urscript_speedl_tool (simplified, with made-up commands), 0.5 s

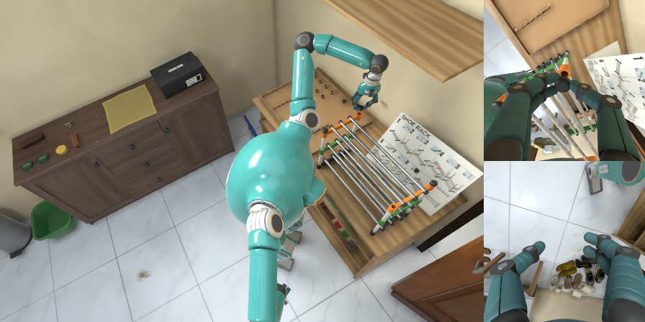R -33 1479 164, 0 100 2, 67 -2 74, 59, tips 0 -39 145, 12 37 146, -12 37 146. L 407 1023 898, -5 100 0, 100 5 -6, 14, tips 0 15 145, 12 -15 146, -12 -17 146. Base. Camera 2115, -12 84 53, 99 14 0

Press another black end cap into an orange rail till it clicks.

right: speedl(in_tool([0.000, 0.000, 0.000, 0.00, 0.00, 0.00]), a=5)
right: rq_move(134)
right: set_thumb([0.000, 0.000, 0.000])
right: set_index([0.000, 0.000, 0.000])
right: set_middle([0.000, 0.000, 0.000])
left: speedl(in_tool([-0.004, 0.003, 0.028, 0.00, 0.00, 0.00]), a=5)
left: rq_move(255)
left: set_thumb([0.000, 0.000, 0.000])
left: set_index([0.000, 0.000, 0.000])
left: set_middle([0.000, 0.000, 0.000])
set_base([0.000, 0.000, 0.000])
